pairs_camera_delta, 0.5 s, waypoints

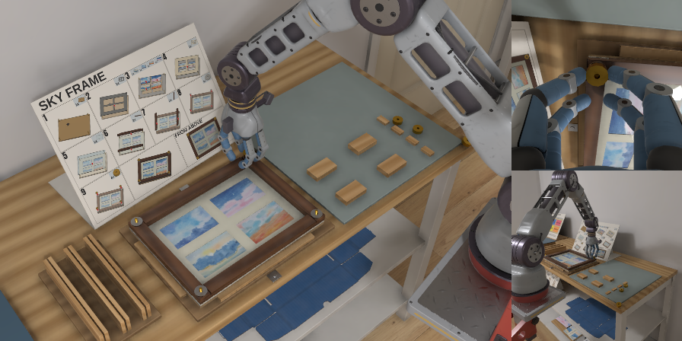R -29 -35 1515, 0 70 72, 72 50 -48, 22, tips 18 -18 147, 18 20 148, -18 16 147, -18 -16 147. Base. Camera 1919, 0 -70 -72

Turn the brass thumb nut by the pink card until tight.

position x=-5 y=-9 z=+10 rotation rx=-0.3 ry=+35.4 rz=+37.0 grip=-20 thumb thumb_x=+0 thumb_y=+32 thumb_z=-18 index index_x=+0 index_y=-45 index_z=-29 middle middle_x=+0 middle_y=-42 middle_z=-27 ring ring_x=+0 ring_y=+42 ring_z=-27 | base forward=+0 left=+0 turn_left=+0.0
